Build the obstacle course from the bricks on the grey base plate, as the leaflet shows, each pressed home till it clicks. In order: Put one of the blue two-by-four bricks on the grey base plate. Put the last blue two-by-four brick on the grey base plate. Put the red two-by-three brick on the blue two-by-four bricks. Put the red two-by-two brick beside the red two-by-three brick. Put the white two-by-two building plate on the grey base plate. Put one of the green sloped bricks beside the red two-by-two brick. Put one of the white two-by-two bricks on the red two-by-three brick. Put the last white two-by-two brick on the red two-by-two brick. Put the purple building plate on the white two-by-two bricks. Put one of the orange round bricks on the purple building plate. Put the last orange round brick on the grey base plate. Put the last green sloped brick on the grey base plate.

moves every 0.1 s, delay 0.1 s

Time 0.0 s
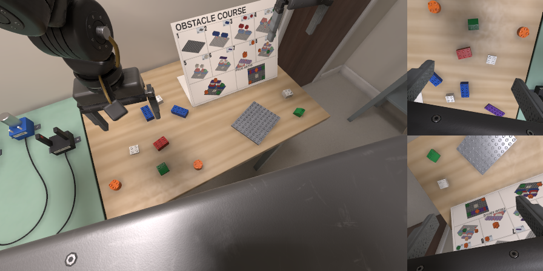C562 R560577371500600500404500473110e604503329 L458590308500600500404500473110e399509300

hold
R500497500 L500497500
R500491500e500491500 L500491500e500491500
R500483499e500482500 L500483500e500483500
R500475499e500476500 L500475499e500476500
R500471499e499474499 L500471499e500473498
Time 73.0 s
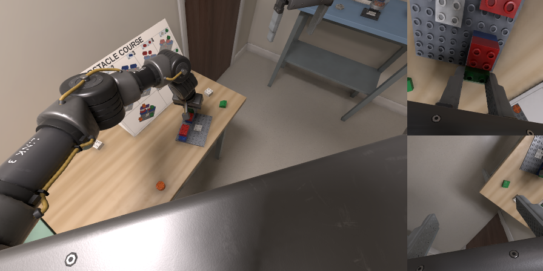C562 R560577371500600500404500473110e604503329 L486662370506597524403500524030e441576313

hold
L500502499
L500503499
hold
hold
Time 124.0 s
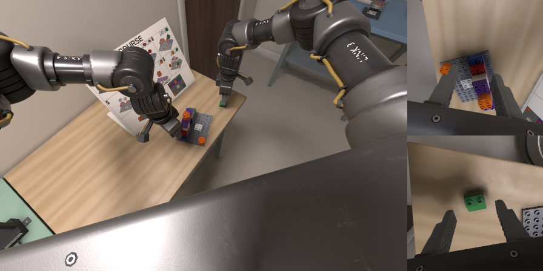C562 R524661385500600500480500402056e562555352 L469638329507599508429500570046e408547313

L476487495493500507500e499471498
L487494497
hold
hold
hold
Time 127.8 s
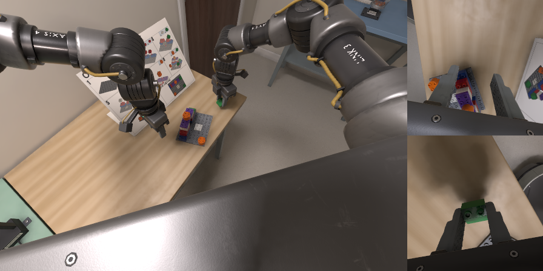C562 R520662380500600500563500422030e560555352 L461634327499600500429500570046e408539312

R495499495500480500500e498499500
R495498494500480500500e500500500
R495498494500479500500
R495498495500479500500
R495499495500480500500
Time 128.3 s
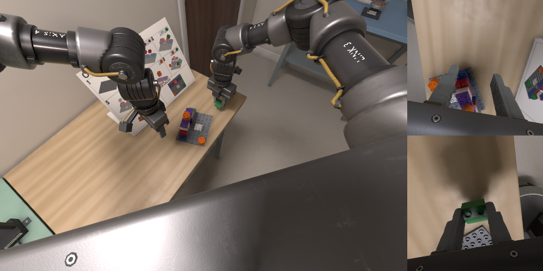C562 R518661378500600500586500449030e559554352 L461634327499600500429500570046e408539312

R495499495500480500500
R495499495500480500500e501502499
R495498495500479500500e501504500
R495499494500479500500e498500500
R495499494500479500500
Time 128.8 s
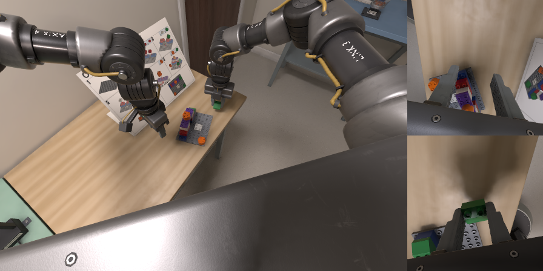C562 R515661375500600500598500480030e558554352 L461634327499600500429500570046e408539312

R495499494500479500500e497498500
R495498495500479500500e500502500
R495499495500480500500
R495499495500480500500
R495500494500479500500
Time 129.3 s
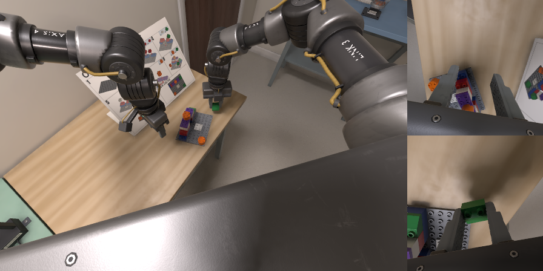C562 R513660373500600500599500515030e557553352 L461634327499600500429500570046e408539312

R495499494500479500500
R494499495500479500500e498503500
R494499495500479500500
R495500495500480500500
R496500494500480500500
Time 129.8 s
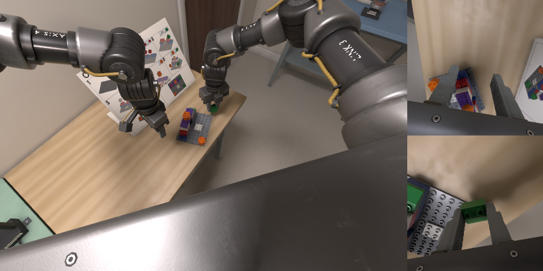C562 R510660370500600500585500553030e555553352 L461634327499600500429500570046e408539312

R495499494500480500500
R495500494500479500500e498502500
R494500495500479500500e499503499
R495501495499479500500
R495501495500479500500
